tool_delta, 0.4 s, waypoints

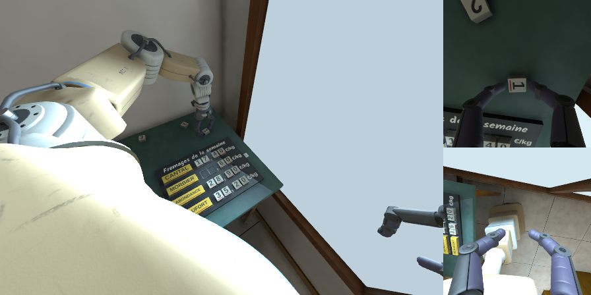R 316 302 20, 0 100 0, 64 0 -77, 40, tips 0 -29 146, 0 28 147. L -84 554 542, 0 100 -1, 71 1 70, 39, tips 0 28 146, 0 -28 146. Base. Head 40 52. Camera 1436, 0 79 61, 100 0 0

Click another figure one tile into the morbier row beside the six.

R500500500500500500499t500500500i500500500 L500500503500500500484t500491500i500507500 B500500500
